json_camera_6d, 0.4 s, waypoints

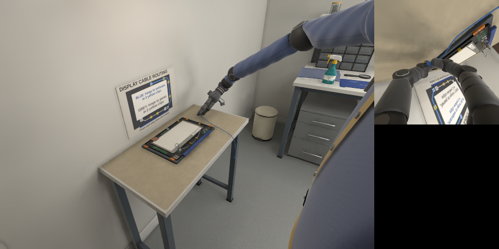R 87 -78 1263, -66 75 -3, 10 5 -99, 38, tips 0 -20 181, 15 -3 167, -15 84 179. Base. Camera 1468, -5 -85 -52
{"arm": {"position": [0.087, -0.078, 1.263], "rotation": [0.741, 0.663, 0.108, 0.098, 0.053, -0.994], "gripper": 0.038, "thumb": [0.000, -0.020, 0.181], "index": [0.015, -0.003, 0.167], "middle": [-0.015, 0.084, 0.179]}, "base": [0.000, 0.000, 0.000]}

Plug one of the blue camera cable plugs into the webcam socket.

{"arm": {"position": [0.086, -0.085, 1.275], "rotation": [0.732, 0.675, 0.089, 0.071, 0.055, -0.996], "gripper": 0.037, "thumb": [0.000, -0.020, 0.181], "index": [0.015, -0.003, 0.167], "middle": [-0.015, 0.084, 0.179]}, "base": [0.000, 0.000, 0.000]}
